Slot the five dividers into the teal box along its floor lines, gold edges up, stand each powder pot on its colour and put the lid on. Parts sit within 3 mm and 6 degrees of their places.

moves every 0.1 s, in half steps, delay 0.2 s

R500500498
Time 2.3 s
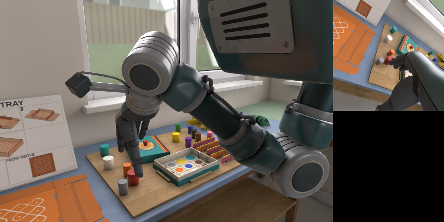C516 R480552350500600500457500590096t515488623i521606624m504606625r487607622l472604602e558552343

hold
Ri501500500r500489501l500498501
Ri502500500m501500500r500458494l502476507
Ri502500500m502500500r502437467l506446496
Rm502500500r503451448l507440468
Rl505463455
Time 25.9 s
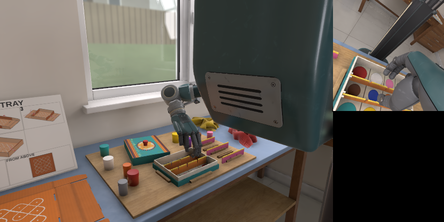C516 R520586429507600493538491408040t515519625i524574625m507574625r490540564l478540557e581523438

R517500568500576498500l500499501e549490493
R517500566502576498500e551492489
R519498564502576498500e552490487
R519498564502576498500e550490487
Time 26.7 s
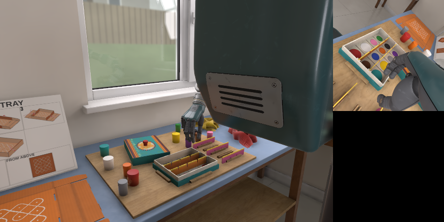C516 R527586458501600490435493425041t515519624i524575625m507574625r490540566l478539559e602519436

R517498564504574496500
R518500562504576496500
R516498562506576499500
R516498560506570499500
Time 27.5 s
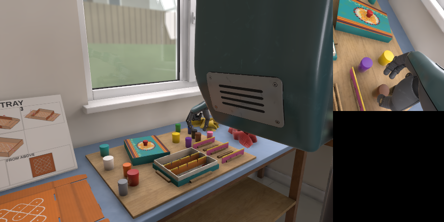C516 R533586485498600497402498519041t515519624i524575625m507574625r490540566l478539559e615513431

hold
hold
hold
R498504496500500498500e493494507
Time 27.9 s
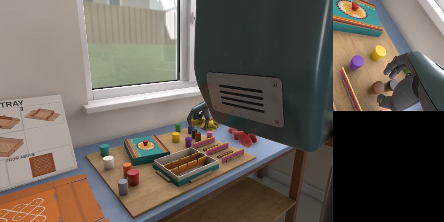C516 R533586488498600499405498530041t515519624i524575625m507574625r490540566l478539559e616512431

R496512496500500496500e491500505
R496522498500500496500e487510505
R498532496
R500526496
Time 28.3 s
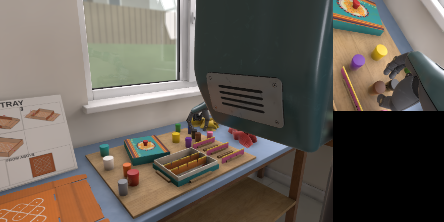C516 R533588488499600499404500530041t515519624i524575625m507574625r490540566l478539559e615512431

R500516496
hold
hold
hold
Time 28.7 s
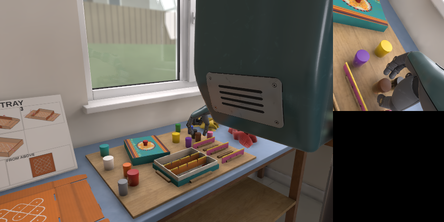C516 R533593488500600499404500530041t515519624i524575625m507574625r490540566l478539559e614514431

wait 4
Rt500505500i500496500m500495500
hold
Rt500505500i500496500m500495500
Rt500504500i500496500m500495500
Rt500504500i500496500m500495500
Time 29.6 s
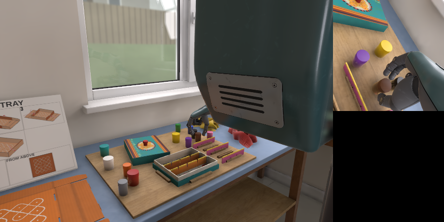C516 R533593487500600499404500530034t515522624i524572625m507571625r490540566l478539559e614514431

Rt500504500i500496500m500494500
Rt500504500i500496500m500494500
Rt500499500i500496501m500500499
Ri500496500
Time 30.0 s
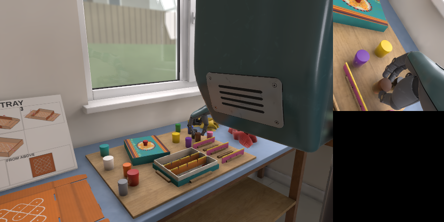C516 R533593488500600499404500530025t515526625i524567625m507565626r490540566l478539559e614514431

Rt500503499i499500500m500497499
Rt501509498i499499499m500494499r500500499
Rt501510498r500500497l501500497
R500496498t500508499i500497499
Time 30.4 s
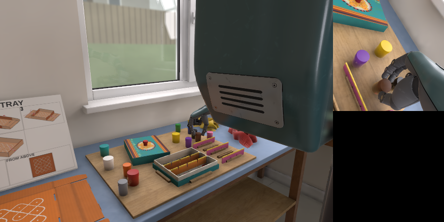C516 R533593488500600499404500530025t515525625i524564626m507565625r490540566l478539559e614514431

R498492498r500500497
R496492502r500500497l501501498
R491494507l500501498
R491498509t500508498m499495498r500500497l500501498
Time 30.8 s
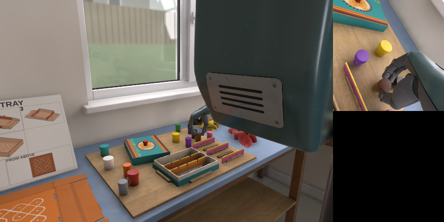C516 R533593488500600499404500530023t515526625i524565625m507564626r490540563l479539556e614514432

R493502505
R498504500r500501498l500501498
hold
Rt500508498r500501499
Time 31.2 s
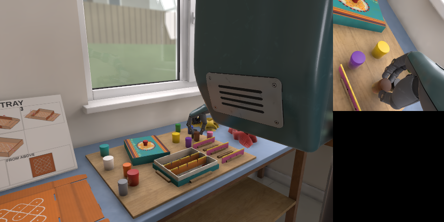C516 R532593490500600499404500530023t515527625i524565625m506564626r490540560l478540554e612515432

Rr500501499
Rm500494498
Rt500504499i500498499m500497499
R500498498500502500500t500500501i500499500m499500500r500499501
Rt500499500i500501500m500501500
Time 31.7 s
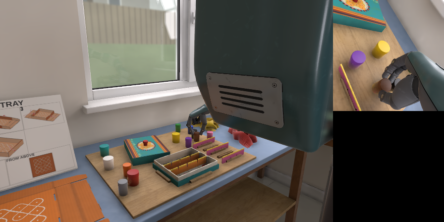C516 R532593489500600499404500530022t515527624i524564625m506564626r490542558l478541553e611515432

Rt500499500i500502500m500502500
Rt500498499i500503500m500503500
R498498496t500497500i500504500m500503500
R498490496t500495500i500507500m500508500r500500502l500500502
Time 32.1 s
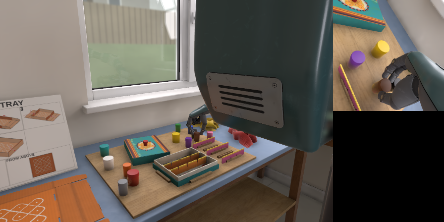C516 R532593490500600499405500530025t515525625i524565625m506565626r490541559l478541553e612515432

R498478496r500499503l500500503
R500470498t500498500r500498503l501498504
R500470498r500499503l500499503
R500476498
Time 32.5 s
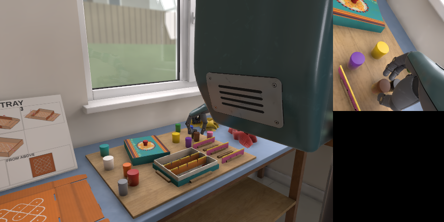C516 R531591489500600499405500530037t515521625i524572625m506572626r490540561l478541554e612514432

R498486496r500500502l500500502
Rr500500502
hold
Rr500501501
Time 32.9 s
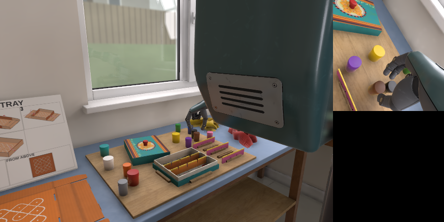C516 R532587489500600499405500530039t515520625i524573625m506574626r490539564l478540557e613513432

R500498496500502500500t500506500i500495500m500494500r500501501l501499501
R503498492500508500500t500512500i500489500m500488500
R508498481500520498500t500509500i500491501m500491500
R516500465500538498500t500506499i499498500m500497499r500500499l500500499
R521500456500550500500t500502500i499498500m500497500r499500500l499500500
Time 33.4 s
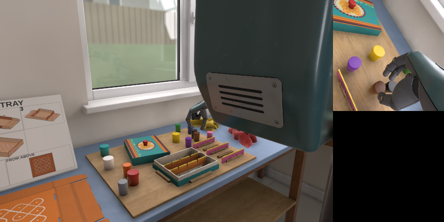C516 R532587489500600499405500532033t515523625i524570625m506570626r490540566l479539559e614512432

R523506452500554502500t500501499i499497499m500498499r500501500l500500501e539500472
R521512454498554502500t500499500i500498500m500499500r500500501l500500501e533516469
R516518463498546502500t500501500i500499500m500499500e523524474
R510520477500532500500t500506499i500498499m500497499r500500498l500500498
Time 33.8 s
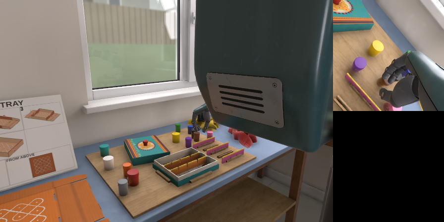C516 R536587482500600499421501561017t515531624i523563625m506562625r490540566l478539559e622509428

R505516486500518500500t500502500i500499500m500499500r500500499l501500500
Rt500502500i500498500m500499500l501500500
Rt500498501i500501501m500501501r500500501l500500501
Ri501500500
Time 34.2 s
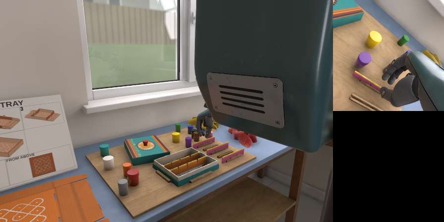C516 R539591476499600499438501579011t515534624i523561625m506560625r490540565l479539559e625513424

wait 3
R500506498502500498500i499500500
R502512498504502498500
R502524496
R500532496
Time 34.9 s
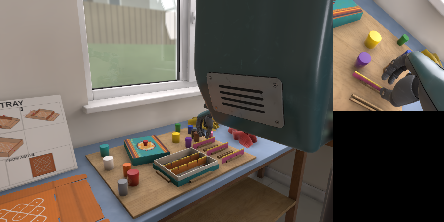C516 R539592477499600499439500579014t515533625i524561625m506561626r490540566l478539560e625513424

R500528498
R500516498
hold
hold
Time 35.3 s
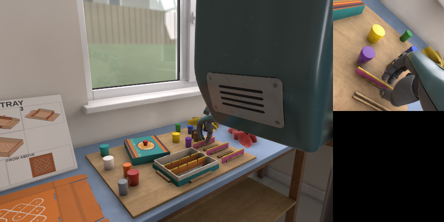C516 R539597476500600500439500580014t515532625i523561625m506561626r490540566l478539560e624516424

R498498498
hold
Rt500504500i500498500m500497500
Rt500506500i500496500m500495500
Rt500506500i500495500m500495500
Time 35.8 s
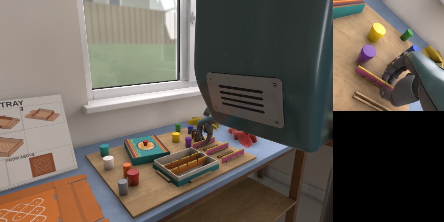C516 R539598477500600500439500580014t515533625i523561625m506561626r490540566l478539560e624516424

Rt500506500i500495500m500494500
Rt500505500i500495500m500494500
Rt500504500i500495500
Rt500504499i500499500m500498499
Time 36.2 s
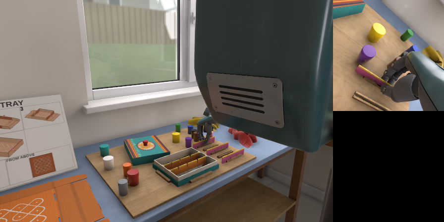C516 R539598477500600500439500580002t515539625i523556625m506555626r490540566l478539560e624516424

Rt500509497i500498499m500497498r500500498l501500498
R500498496t501510496i499498498m500497497r500500497
R498488496t500510496i499496498m500495497r500500497l501500497
R497472494500496500500t500509497r500500497
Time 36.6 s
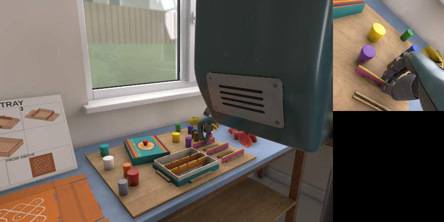C516 R539598477500600500439500580000t515541625i524554626m506554626r490540565l479539559e624516424

R486448478500484500500r500500497l500500497
R474436457500470500500
R457448433500450502500r500500497l500501498
R445472414500434502500
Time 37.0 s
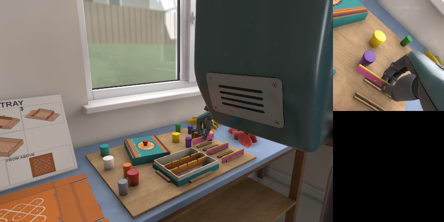C516 R538591474500600500434500575000t515541625i524554625m507554625r490540561l479539555e625513424

R438490405500426504500
R436496403500424504500t501509497r500501499l500501498
R436500401500424504500
R436500401500424504500
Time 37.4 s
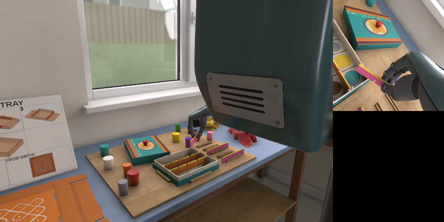C516 R527585456498600499407498536000t515541625i524554625m507554625r490540559l479540554e626510425

R436500401500424504500r499501499
R436498401502424504500
R440498405501428506500e441532524
R446500418502436504500
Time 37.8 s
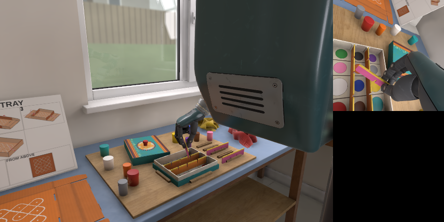C516 R514585435496600497402496482000t516541625i524554625m507554625r490541558l478541552e618516428

R464506444502456504500
R479510466500476502500
R494506485500490500500
R499502494
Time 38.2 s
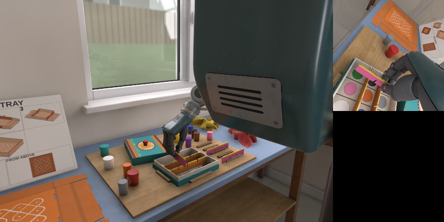C516 R505586421494600496417493445000t516541625i524554625m507554625r490541558l478541552e606522432

R500500498
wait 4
R500500498
hold
hold
R498500498
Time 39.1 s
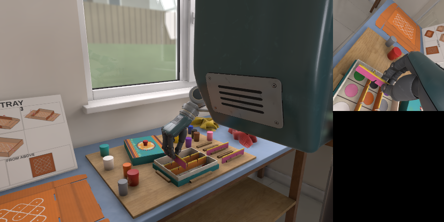C516 R504587420494600496418493443000t516541625i524554625m507554625r490541558l478541552e605523432

hold
R500500498500498500500
R500498496500496500500
R500498496500492498500
R500498496500488496500
R498500496500488498500
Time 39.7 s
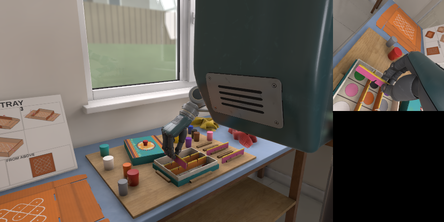C516 R505587420495600495419493441000t516541625i524554625m507554625r490541558l478541552e605523432

hold
R500506498
R502512498
R500518498
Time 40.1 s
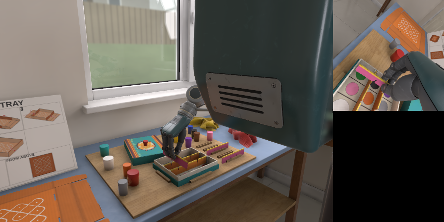C516 R504587419496600495423494436000t516541625i524554625m507554625r490541558l478541552e603524433

R498518498
R500514498
R500508498
hold
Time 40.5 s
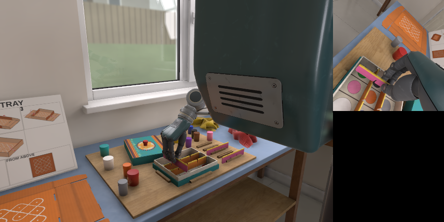C516 R505590419496600495423494436000t516541625i524554625m507554625r490541558l478541552e602525432

hold
hold
R498502496500500498500
R498506496498500498500
R500516496498500498500
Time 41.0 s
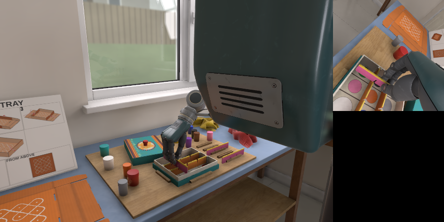C516 R505591420496600495423494436000t516541625i524554625m507554625r490541558l478541552e602526432

R500522496
R500524496
R500520498
R500512498
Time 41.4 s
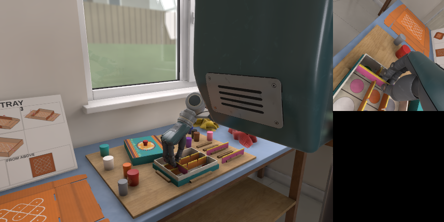C516 R505594419497600494423494436000t516541625i524554625m507554625r490541558l478541552e601527432

Rt502509497r500501499
R498500498
hold
hold
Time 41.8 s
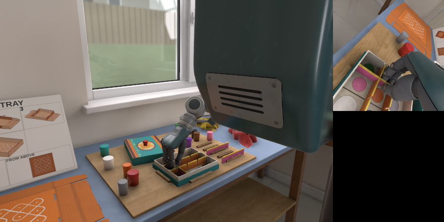C516 R505597419497600494423494436000t516541625i524554625m507554625r490542558l478541552e601528431

R500500498
Rt501507498i499497499m500496499
Rt500502500i500499500m500499500
R500500498500502500500t500499500i500501500m500501500
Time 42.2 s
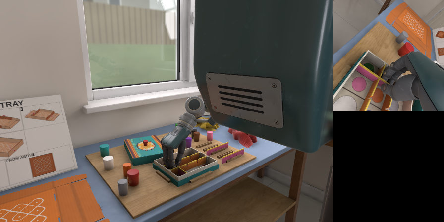C516 R505597419497600494423494436000t516541625i524554625m507553625r490542557l478541552e601528431

Rt500499500i500501500
Rt500498500i500502500m500502500
Rt500498500i500503500m500503500
R498496498t500494500i500506500m500506500r500499501l500500501
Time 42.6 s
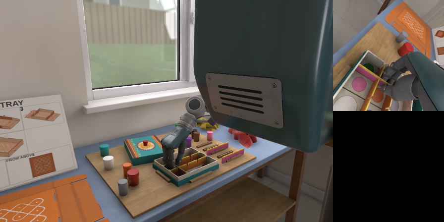C516 R505597419497600494423494437001t516539625i524556626m507555626r490542557l478541552e601528431

R498486496i500504500r500500502
R500474498r500499506l501498505
R508464505500506498500
R519460514500518498500t499499500r500500504l500500503
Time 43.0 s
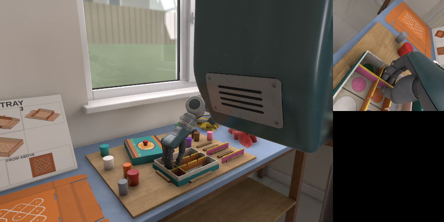C516 R505596419497600494423494437011t516535625i524561625m507560626r490542558l478541553e601528431

R541474530500538498500t499499499r500500502l500500503
R561490549500556500500r500500502l500500502e581452478
R574498558498570500500
R578498563498574498500r500499501l501500501
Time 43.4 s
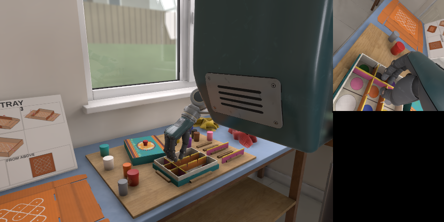C516 R509590423498600495415495448013t515533625i524561626m507561626r490541564l478540558e608523431

R578498563500576496500r500499501
R576498562500576496500
R576500560500576498500
R578500561500576498500
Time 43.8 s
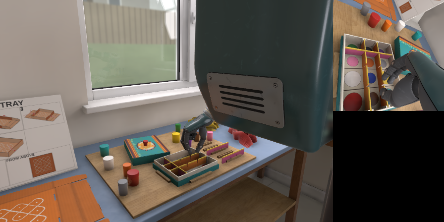C516 R525590437497600496400497498014t515532624i524561626m507561626r490540566l479539559e625512425

R576498562500576496500
R572498560500574496500
R563502553502564496500
R550506541502550496500
